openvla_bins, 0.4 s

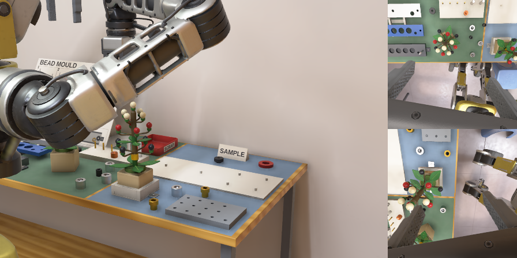R -163 -97 1154, 0 96 29, -24 28 -93, 90. L -358 -309 1373, 0 96 28, 74 19 -65, 110. Base. Camera 527, 0 -96 -28

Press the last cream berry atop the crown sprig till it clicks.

127 128 121 127 128 128 208 128 128 128 128 128 128 255 128 128 128
